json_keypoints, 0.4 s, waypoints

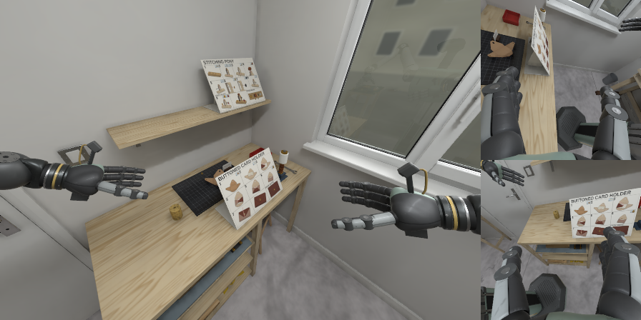R 401 -247 459, 46 76 -46, 80 -58 -16, 126, tips 0 -75 145, 23 74 147, 0 74 147, -23 74 147. L 474 299 449, 38 -76 -52, -77 -57 28, 126, tips 0 76 145, 23 -74 147, 0 -74 147, -23 -74 147. Base. Head 1 35. Camera 139 2 773, 82 1 -57, 2 -100 0
{"right": {"points": [345.8, -338.5, 513.7, 343.2, -204.8, 470.7, 459.7, -289.9, 447.4], "thumb": [0.0, -75.3, 145.1], "index": [23.0, 73.6, 146.7], "middle": [0.0, 73.6, 146.7], "ring": [-23.0, 73.6, 146.7]}, "left": {"points": [428.1, 390.7, 512.1, 417.4, 257.1, 470.1, 529.8, 340.9, 428.9], "thumb": [0.0, 75.7, 144.9], "index": [23.0, -74.1, 146.5], "middle": [0.0, -74.1, 146.5], "ring": [-23.0, -74.1, 146.5]}, "base": [0.0, 0.0, 0.000], "head": [0.016, 0.604]}

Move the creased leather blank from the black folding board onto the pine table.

{"right": {"points": [346.7, -338.9, 513.4, 344.1, -205.2, 470.4, 460.6, -290.2, 447.1]}, "left": {"points": [429.0, 390.3, 511.9, 418.2, 256.7, 469.8, 530.7, 340.5, 428.8]}, "base": [103.7, -71.1, -0.004]}
